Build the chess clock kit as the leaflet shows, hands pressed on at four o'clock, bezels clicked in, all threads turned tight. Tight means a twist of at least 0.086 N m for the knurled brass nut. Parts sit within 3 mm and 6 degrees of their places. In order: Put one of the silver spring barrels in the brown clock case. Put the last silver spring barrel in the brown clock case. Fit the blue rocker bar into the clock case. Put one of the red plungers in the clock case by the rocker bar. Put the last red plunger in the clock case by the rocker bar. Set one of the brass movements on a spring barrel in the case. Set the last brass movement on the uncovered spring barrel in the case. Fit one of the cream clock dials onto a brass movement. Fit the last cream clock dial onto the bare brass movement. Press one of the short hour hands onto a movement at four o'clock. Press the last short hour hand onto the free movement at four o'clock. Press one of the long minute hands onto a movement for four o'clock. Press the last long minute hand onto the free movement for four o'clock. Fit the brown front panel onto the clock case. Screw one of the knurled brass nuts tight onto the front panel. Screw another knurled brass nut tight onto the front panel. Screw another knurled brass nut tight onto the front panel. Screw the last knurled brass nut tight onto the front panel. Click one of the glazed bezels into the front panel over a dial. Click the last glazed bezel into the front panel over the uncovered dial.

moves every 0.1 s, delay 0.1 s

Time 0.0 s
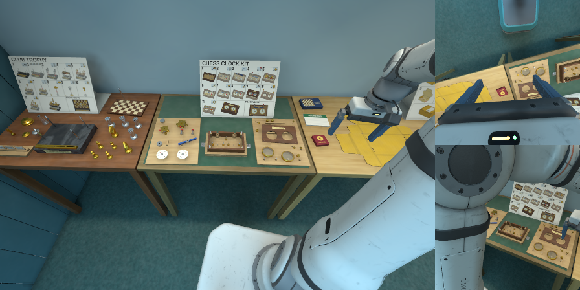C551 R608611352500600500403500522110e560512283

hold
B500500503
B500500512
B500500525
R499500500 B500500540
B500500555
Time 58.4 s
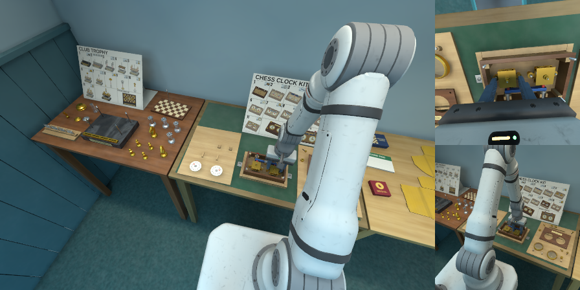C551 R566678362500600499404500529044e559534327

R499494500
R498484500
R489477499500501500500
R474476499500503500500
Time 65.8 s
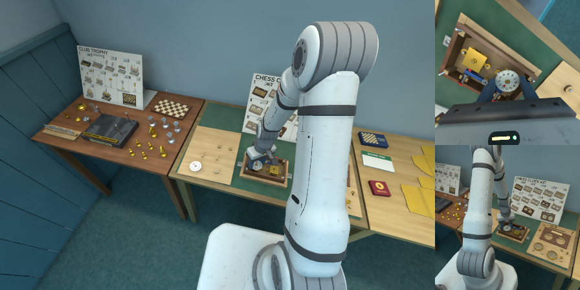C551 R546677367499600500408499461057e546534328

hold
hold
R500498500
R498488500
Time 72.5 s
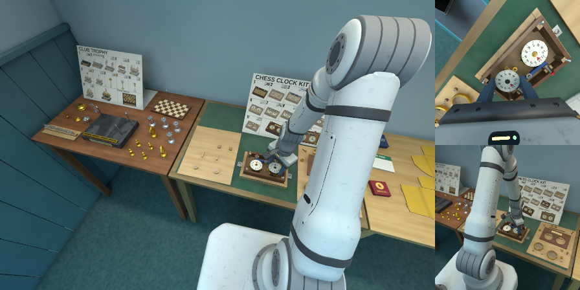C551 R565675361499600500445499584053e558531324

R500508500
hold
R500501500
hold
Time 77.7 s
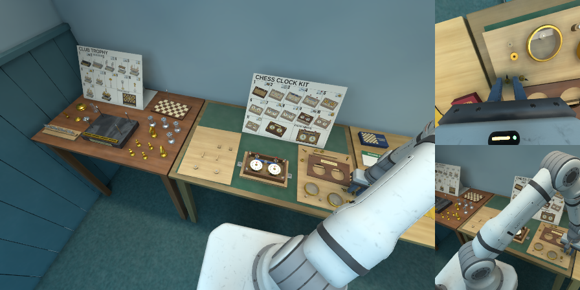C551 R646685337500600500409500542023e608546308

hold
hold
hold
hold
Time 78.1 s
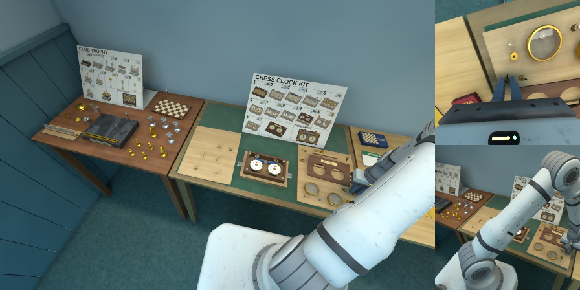C551 R646685337500600500409500542011e608546308

hold
hold
R499488500
R497474501500499500500
R486463503500496500500
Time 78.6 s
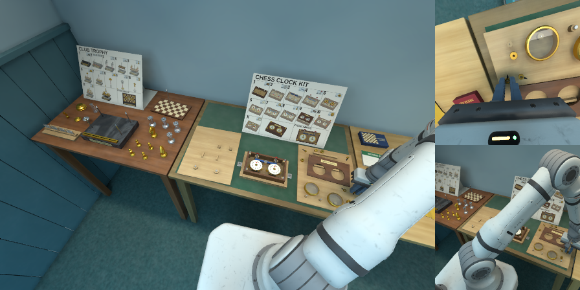C551 R646680337500600500409500542011e605542307

R474461507499493500500
R461471512500486500500
R452486514500480501500
R448496515500477501500
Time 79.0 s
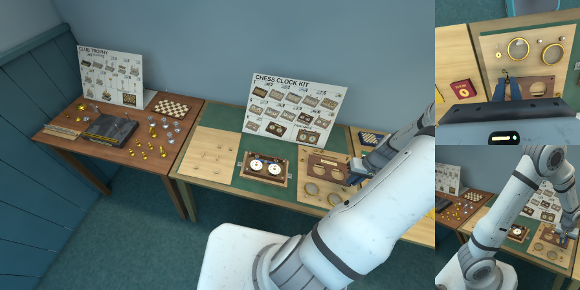C551 R627667342500600500402500519011e592532306

R447499516500476500500
R446500516500476500500
R446500516500476501500
R446500515500476501500
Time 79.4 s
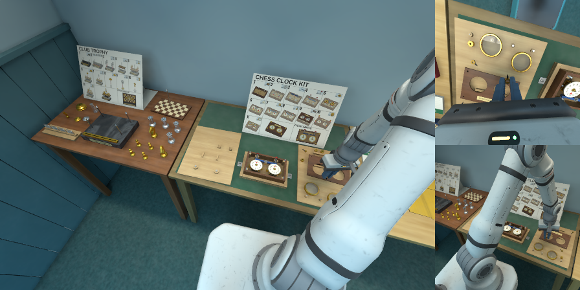C551 R604667349500600500401500483011e580528310

R446500515500476500500
R447500516501476500500
R447500516501477501500
R447501516500477501500
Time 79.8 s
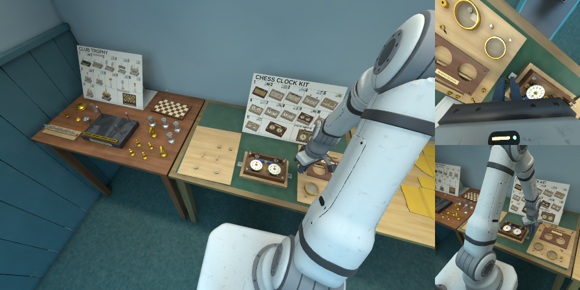C551 R581667356500600500414500450011e567526315

R449502515500478501500
R459505512500483501500
R472508508500490500500
R486506504501496500500
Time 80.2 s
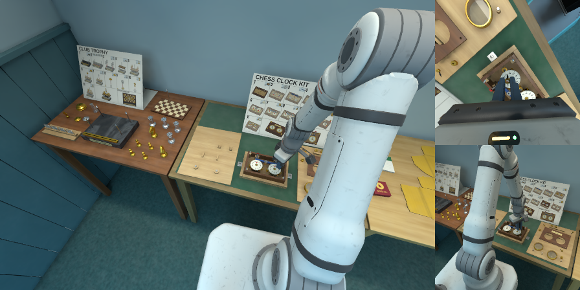C551 R566669361500600500426500433011e558528320

hold
R500500500500500501500
hold
hold
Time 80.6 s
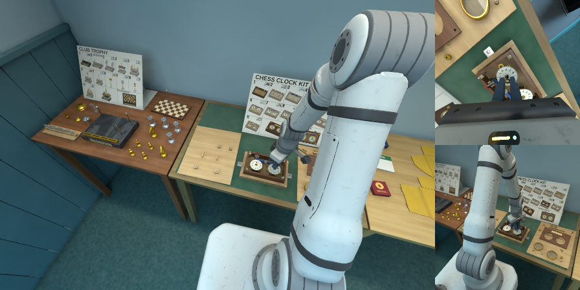C551 R565670361500600500427500432011e557528320

hold
R501500500500494500500
R501502501500488500500
R501505500500491500500
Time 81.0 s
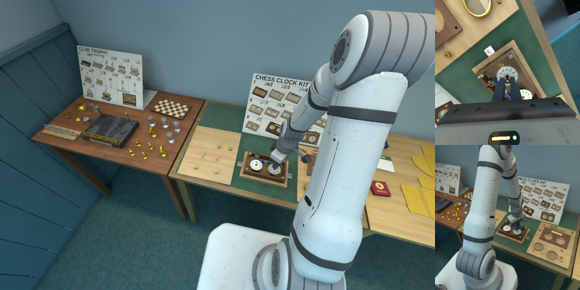C551 R565671361500600500433500426011e557528321

R500506500500496500500
R500508500
R500508500
R500508500
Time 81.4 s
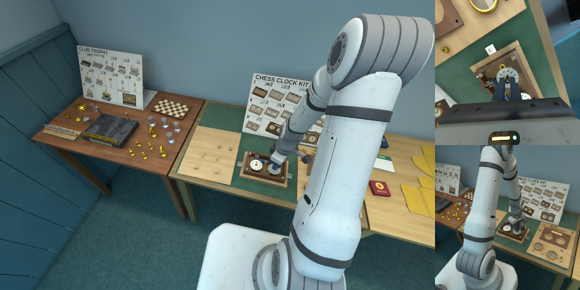C551 R566674361500600500436500423011e558530323

R500508499
R500507500
R500507500
R500507500
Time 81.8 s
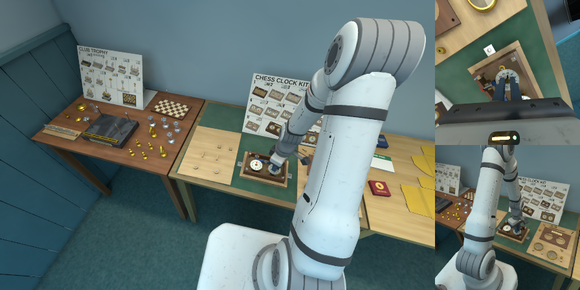C551 R566676361500600500436500423011e558532325

R500509500
hold
R500508500
R500502500
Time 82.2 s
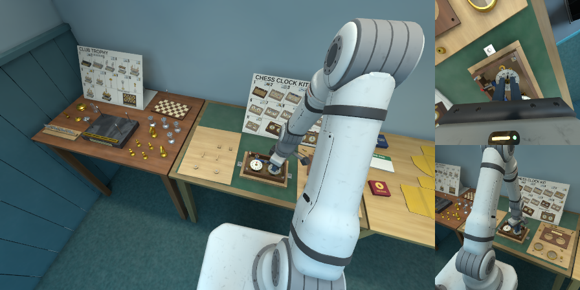C551 R566676362500600500436500423011e558532325

R500497500
hold
R500497499
hold
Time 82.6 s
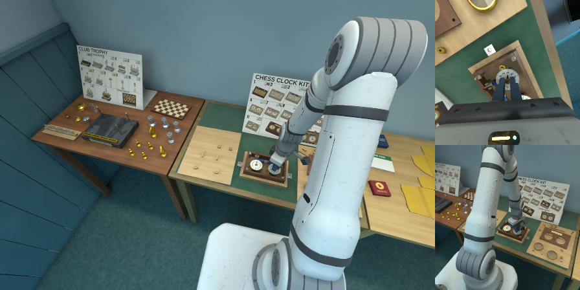C551 R566675361500600500436500423011e558531324

hold
R500501500
R500503500
hold
hold
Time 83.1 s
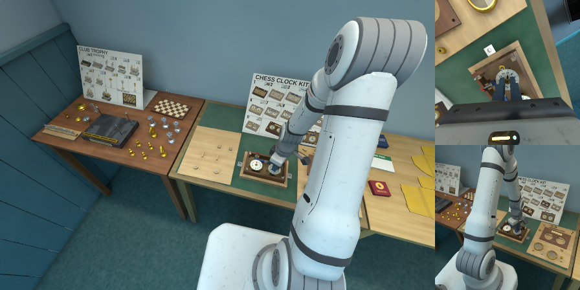C551 R566676361500600500436500423011e558532324

hold
R500500500500500500510
R500500500500500500508
hold
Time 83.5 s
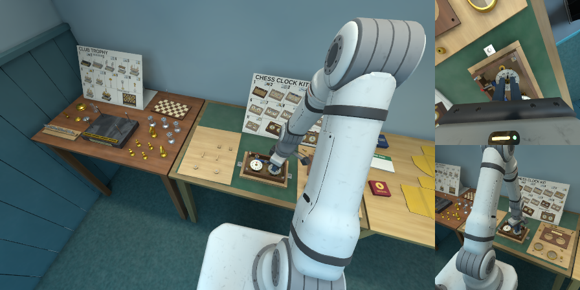C551 R566676361500600500436500423020e558532325

hold
R500499500
R500496500
R500494500
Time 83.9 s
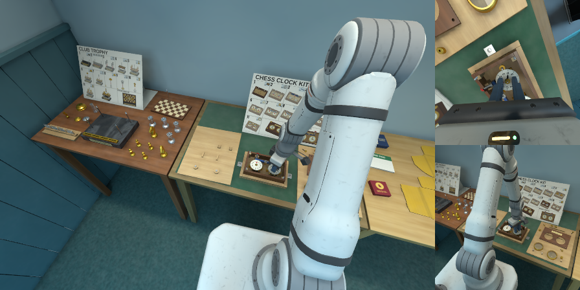C551 R566675361500600500436500423019e558531324

R500495500
hold
hold
hold
R500500500500500500490
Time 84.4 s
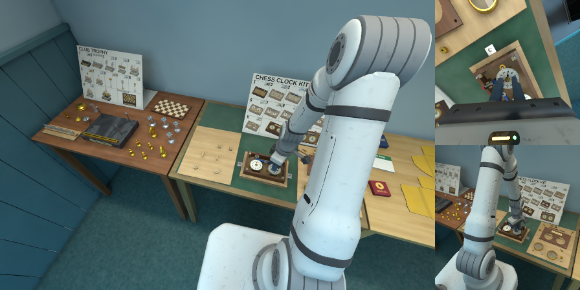C551 R566674361500600500436500423019e558530323

hold
hold
hold
hold
hold
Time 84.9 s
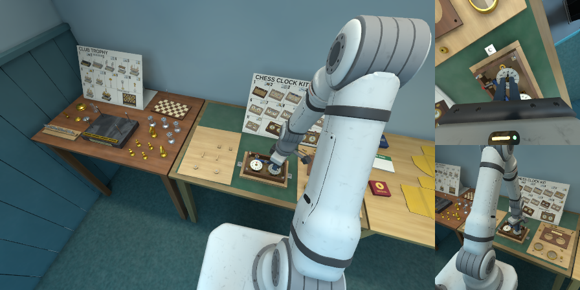C551 R566674361500600500436500423007e558530323

R500502499
R500506499
R500509500
R500510500
R500513500
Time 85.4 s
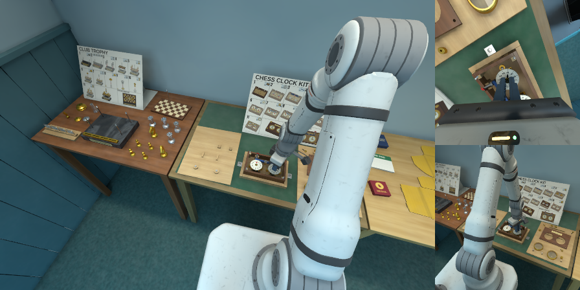C551 R566675362500600500436500423007e558531325

R500514500
R500514500
hold
R500512500
R500508500
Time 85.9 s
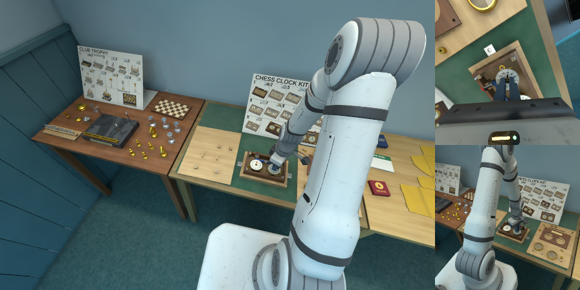C551 R566675362500600501436500423007e558531325

R500503500
R500499500
R500497500
hold
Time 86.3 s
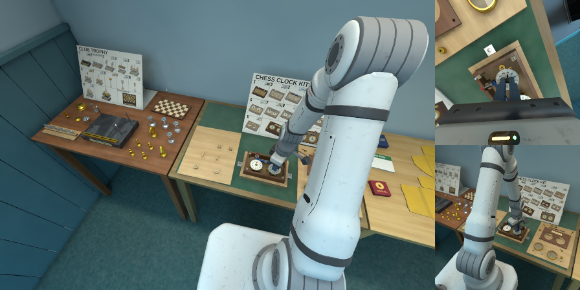C551 R565674361500600500436500423007e558531323

hold
hold
R500500500500500500511
hold
hold
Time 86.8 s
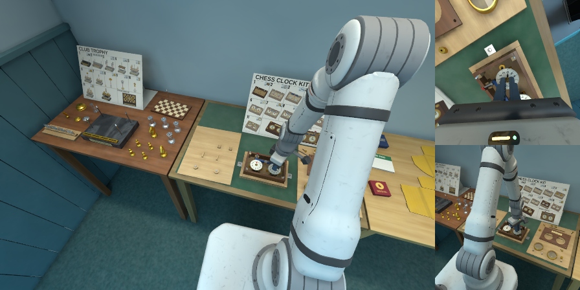C551 R565674361500600500436500423007e558531323

hold
hold
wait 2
R500502500
R500505500
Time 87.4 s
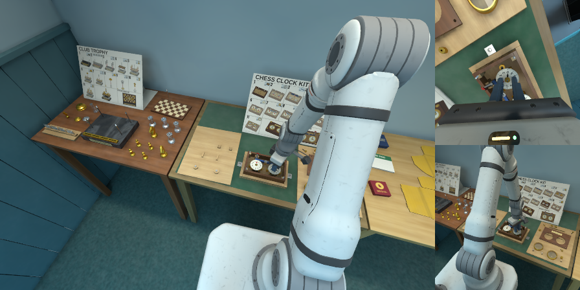C551 R565675361500600500436500423018e558531324

hold
hold
hold
R500500500500500500482
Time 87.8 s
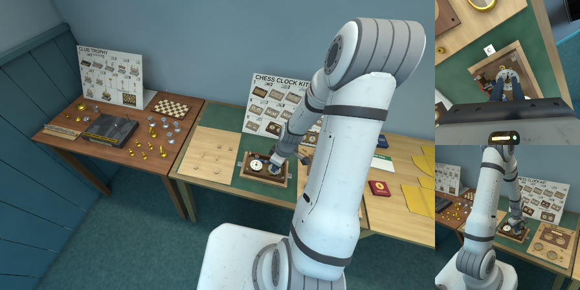C551 R565676361500600500436500423018e558531324

hold
hold
hold
hold
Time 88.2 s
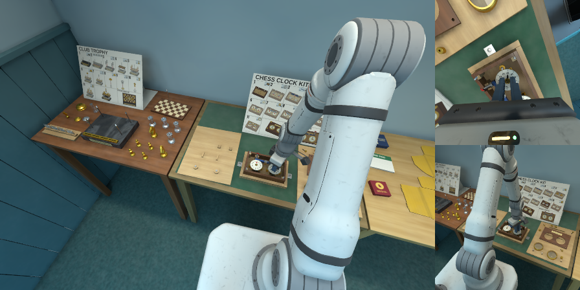C551 R565676361500600500436500423011e558532325

hold
hold
R500498500
R500497500
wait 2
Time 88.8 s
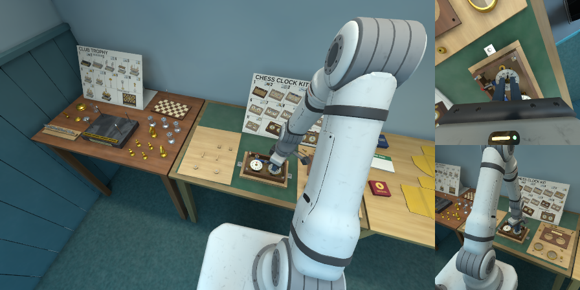C551 R565675361500600500436500423011e558531324

hold
R500501500
R500503500
hold
hold
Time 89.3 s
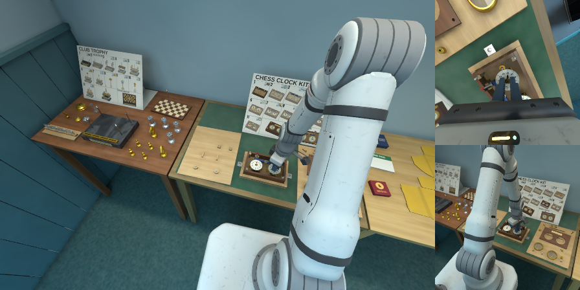C551 R565676361500600500436500423011e558532325

R500500500500500500510
R500500500500500500508
hold
hold
R500498499
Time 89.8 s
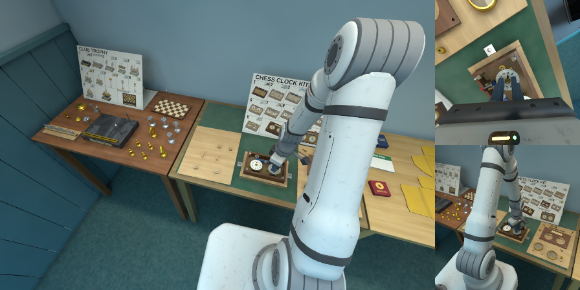C551 R565676361500600500436500423019e558532325

R502490499
R506481498
R521480493500501500500
R537485488500502500500
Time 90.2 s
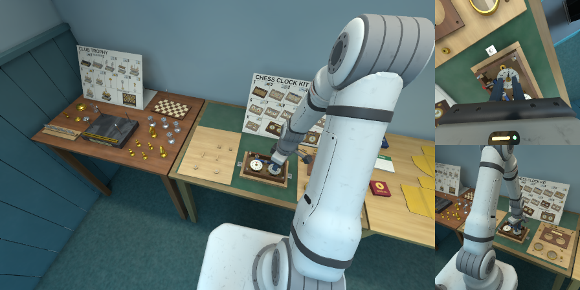C551 R568670361500600500436500423019e560528319

R546492486500503500500
R548497486500504500500
R549499486500504500500
R549500485500504499500
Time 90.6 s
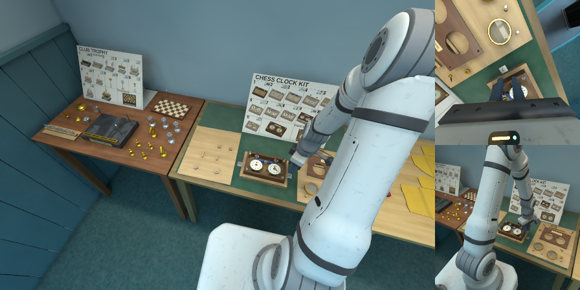C551 R587667354499600500432500427019e571527313

R548500485500505499500
R548500485499505499500
R549500485499504500500
R549500485500504500500
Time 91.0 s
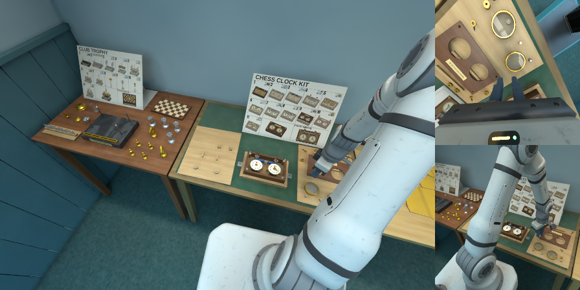C551 R611667347499600500427499432019e582529309

R548500485500504499500
R547502485500504499500
R546508486500504499500
R542515487500504499500
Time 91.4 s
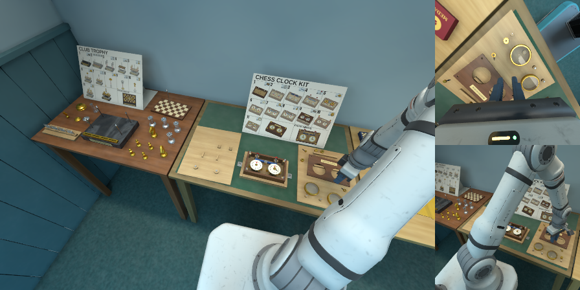C551 R629668341499600501423500436019e593532306

R529521492
R514522496
R505514499
hold
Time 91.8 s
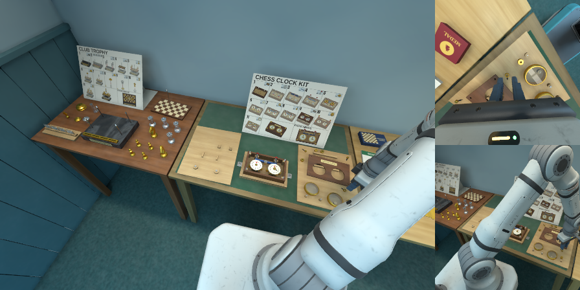C551 R639677338500600500421500438019e601539307

hold
R499500500
R499501500500500500497
R499506500500501501497
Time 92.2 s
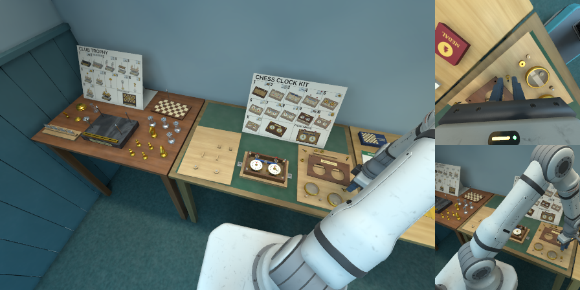C551 R639677338500600500421500438019e601539307

R500512500
R500515501
R500514501
R500511500
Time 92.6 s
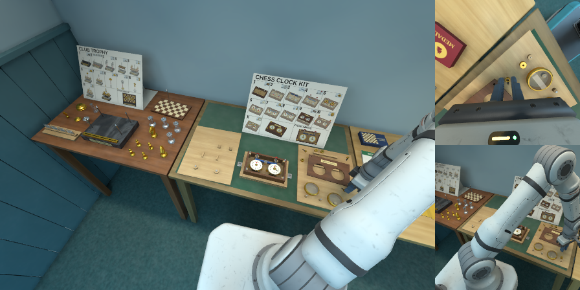C551 R639683338499600500421499439016e604543309

R500507500
R500503500
hold
hold
